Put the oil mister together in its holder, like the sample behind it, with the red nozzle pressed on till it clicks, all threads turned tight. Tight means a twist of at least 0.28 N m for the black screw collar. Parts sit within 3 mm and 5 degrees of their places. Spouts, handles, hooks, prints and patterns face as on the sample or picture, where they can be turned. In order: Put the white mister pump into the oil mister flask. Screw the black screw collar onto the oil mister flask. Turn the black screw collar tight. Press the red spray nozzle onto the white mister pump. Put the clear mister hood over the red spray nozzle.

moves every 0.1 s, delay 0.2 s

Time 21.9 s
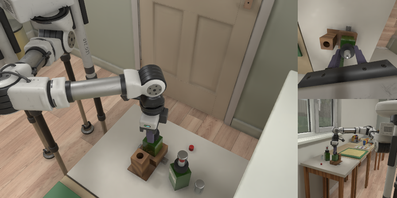C546 R501667367501600500538500592041e411608360

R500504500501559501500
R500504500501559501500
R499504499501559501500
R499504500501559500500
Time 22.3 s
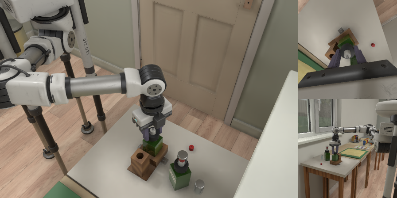C546 R501667367501600500592500538041e411603361

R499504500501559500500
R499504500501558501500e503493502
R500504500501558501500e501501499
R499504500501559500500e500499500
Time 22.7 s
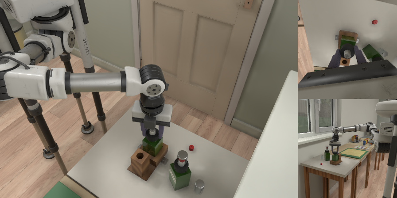C546 R501667367501600500592499461041e411598362

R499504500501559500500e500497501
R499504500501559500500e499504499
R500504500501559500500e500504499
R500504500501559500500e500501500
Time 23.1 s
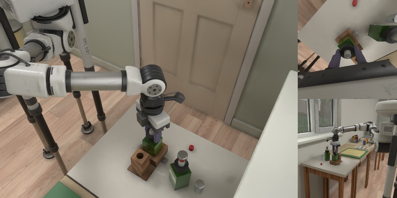C546 R501668367500600499537499407041e411598362

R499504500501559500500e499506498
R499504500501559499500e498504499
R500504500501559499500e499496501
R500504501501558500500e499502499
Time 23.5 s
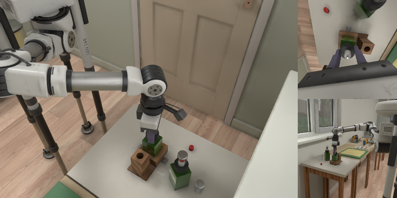C546 R501668367500600499459499409041e411599362

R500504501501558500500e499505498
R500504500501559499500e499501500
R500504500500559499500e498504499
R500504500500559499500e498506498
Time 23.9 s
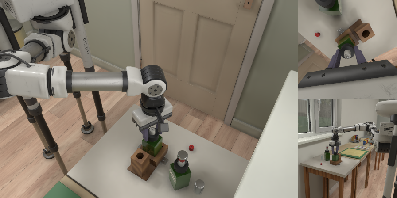C546 R501668367499600500406499465041e412598362

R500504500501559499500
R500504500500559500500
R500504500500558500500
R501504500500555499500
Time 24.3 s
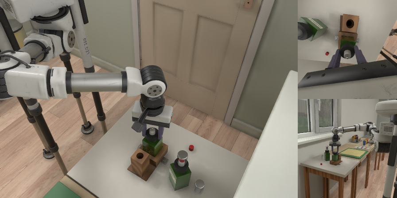C546 R501668367500600500410500543041e412597363

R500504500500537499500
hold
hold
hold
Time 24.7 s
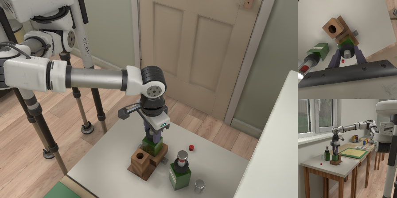C546 R501668367500600500451500587041e412592364

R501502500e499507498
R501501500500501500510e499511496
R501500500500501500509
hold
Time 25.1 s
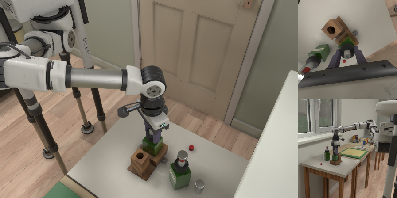C546 R501668367500600500451500587041e412593364

R500500500
hold
hold
R500500500500496500500
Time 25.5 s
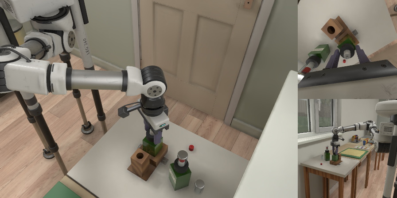C546 R501668367500600500452500588050e412595364

R500500500500478500500
R500500500500457500500
R500500500499445500500
R500500500499442500500
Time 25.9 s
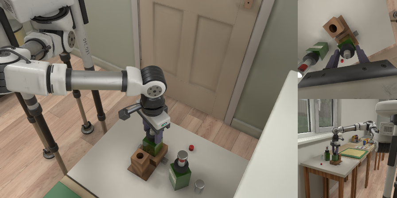C546 R501668367500600500430499571050e412597363

R500500500500442500500
R500501500500442500500
R500500500500442500500
R500500500500442500500
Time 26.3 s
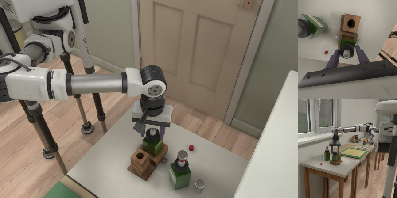C546 R501668367500600500400500500050e411602361

R500500500500442500500
R500500500500442500500
R500500500500442500500
R500500500500443500500
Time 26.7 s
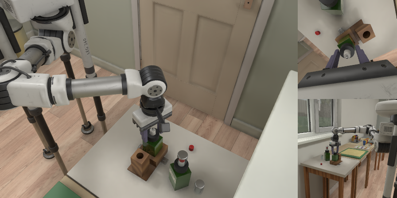C546 R501668367500600500430500428050e411607360

R500501500500443500500
R500500500500442500500
R500500500500442500500
R500500500500442499500
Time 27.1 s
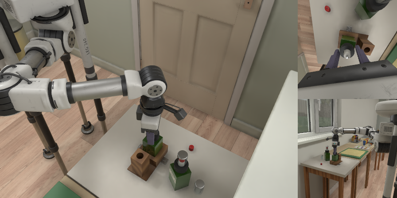C546 R501668367500600500502500400050e411611359

R500500500500442499500
R500500500500442500500
R500500500499442500500
R500500500500442500500
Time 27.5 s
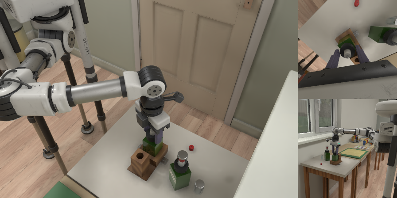C546 R501668367500600500573500432050e411614359

R500500500500442500500
R500500500500442500500
R500501500499442500500
R500501500499442500500e502510499
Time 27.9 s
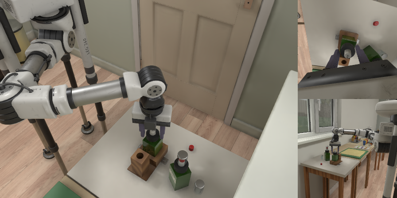C546 R501668367500600500600500504050e411617358

R500500500500442500500
R500500500500443500500
R500500500500443500500
R500500500499446500500
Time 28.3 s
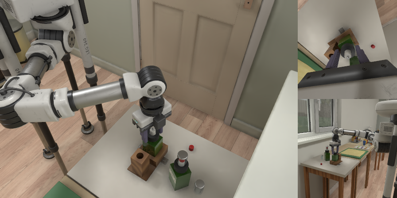C546 R501668367500600500574500567050e412620358

R500500500500464500500
R500500500500484500500
hold
R500500500500500500460
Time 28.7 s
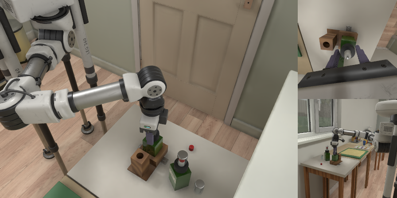C546 R501668367500600500522500598050e412622358

R500500500500501500460
R500500500500501500460
hold
hold
R500500500500500500460
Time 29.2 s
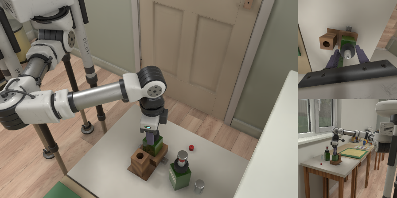C546 R501668367500600500522500598050e412622358

R500500500500503500500
R500500500500522500500
R500500500500543500500
R500500500500556500500
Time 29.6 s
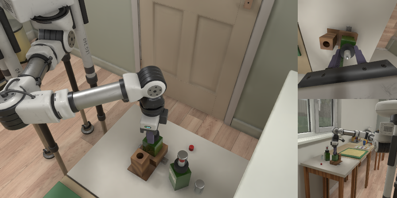C546 R501668367500600500525500597040e412621358

R500500500500559500500
R500500500500559500500e500498500
R500500500500559500500
R500500500500559500500
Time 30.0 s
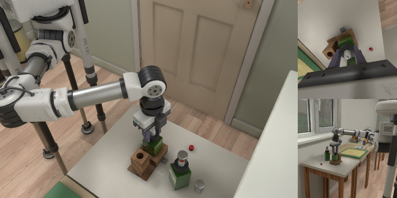C546 R501668367500600500579500562040e412619358

R500501500500559500500
R500501499501559500500
R499501499501559500500
R499501500500559500500
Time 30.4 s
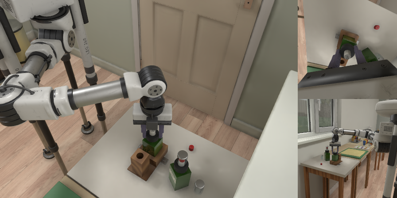C546 R501668367500600500597500476040e411617358

R500501500500559500500
R500501500500559500500
R500501500500559500500
R499501500500559500500
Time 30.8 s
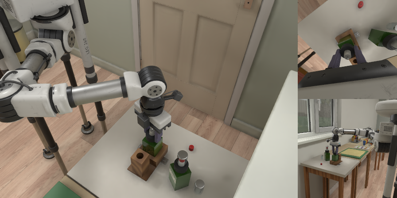C546 R501668367500600500550500413040e411613359

R499501500500559500500e498495501
R499501500501559500500
R500501500501559500500
R500501500501559500500
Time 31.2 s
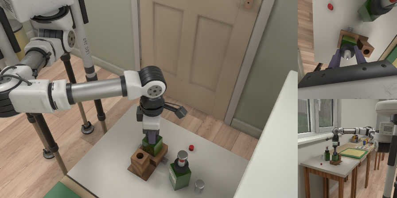C546 R501668367500600499472500404040e411611359

R500501500500559500500
R500501500500559500500
R500501500501559500500
R500501500501559500500
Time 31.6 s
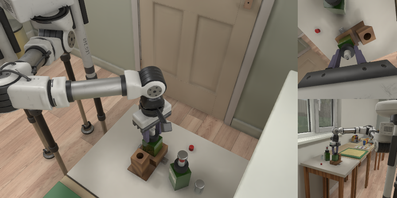C546 R501669367500600499411500454040e411606360

R500501501501559500500
R500501501500559500500e501490503
R500501501500559500500
R500501500500559500500
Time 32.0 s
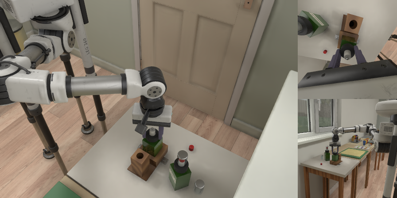C546 R501669367500600500406500533040e411601362

R500501500501555500500
R500501500500536500500
R500501500500515500500
R500501500500503500500
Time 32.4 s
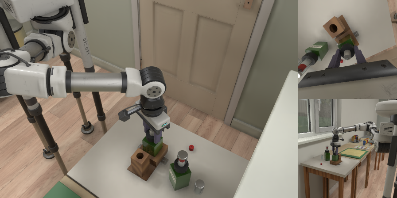C546 R501669367500600500455500589040e412596363

hold
hold
R500501500500499500510
hold
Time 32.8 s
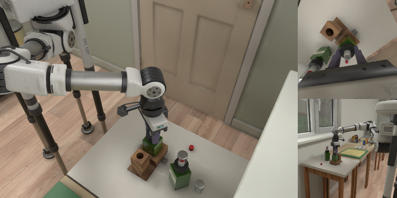C546 R501669367500600500461500592040e412596363

hold
hold
hold
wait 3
R500499500500488500500
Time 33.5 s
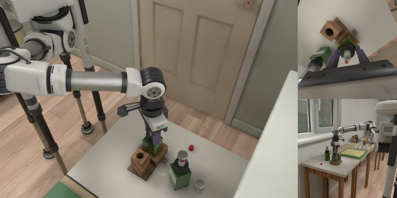C546 R501669367500600500460500592050e412596363

R500499500500468500500
R500500500500451500500
R500500500500444500500
R500500500499443500500
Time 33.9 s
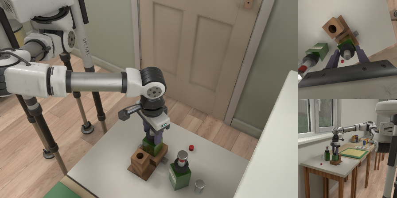C546 R501669367500600500430500571050e411598362

R501500500499443500500
R500500500500443500500
R500500500500443500500
R500500500500443500500
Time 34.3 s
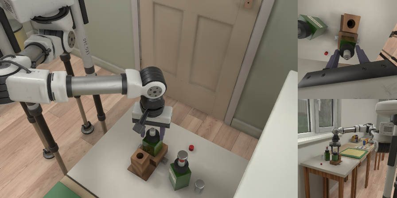C546 R501669367500600500400500501050e411603361

R500500500500443500500
R500500500500443500500
R500500500500443500500e499514497
R500500500500443500500
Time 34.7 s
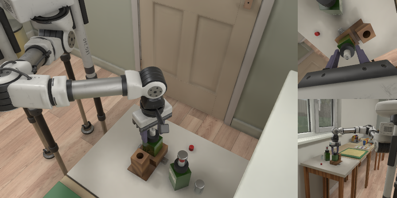C546 R501669367500600500428500430050e411608360

R500500500500443500500
R500501500500444500500
R500500500500443499500
R501500500500443499500
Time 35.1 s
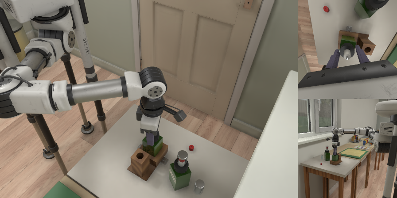C546 R501669367500600500498500400050e411612359

R500500500500443500500
R500500500499443500500
R500500500500443500500
R500500500500443500500
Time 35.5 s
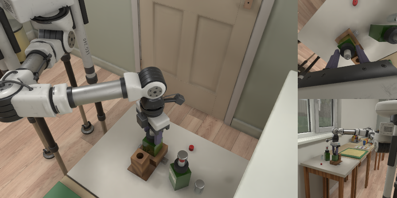C546 R501669367500600500569500428050e411615358

R500500500500443500500
R500500500499443500500
R500500500500444500500
R500500500500444500500
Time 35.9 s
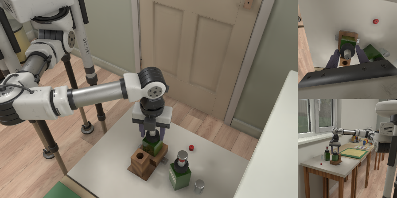C546 R501669367500600500600500497050e411618358

R500500500500443500500
R500500500499443500500
R500500500499443500500
R500500500500455500500
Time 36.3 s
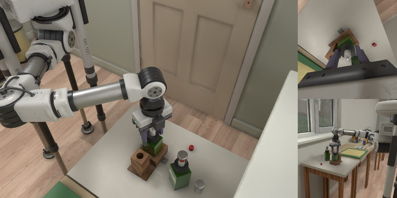C546 R501669367500600500573500568050e412620358

R500500500500475500500
hold
hold
R500500500500501500460
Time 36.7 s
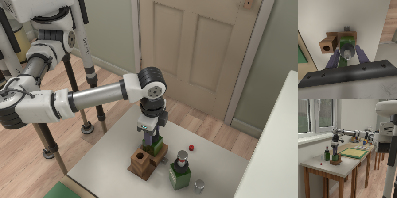C546 R501669367500600500539500592050e412621358

R500500500500500500460
R500500500500500500460
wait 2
R500500500500500500460
hold
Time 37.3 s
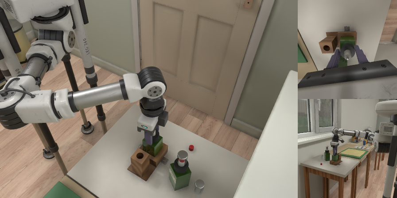C546 R501669367500600500539500592041e412621358

hold
R500500500500512500500
R500500500501532500500
R500501500501549500500e500500500
R500501500501555500500
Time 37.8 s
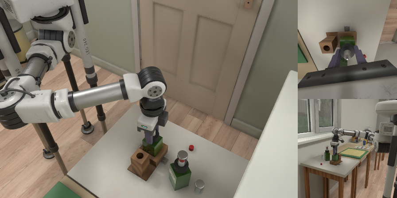C546 R501669367500600500549500587040e412620358

R500501500500556500500
R500501500500556500500
R500501500500556500500
R500501500500556500500
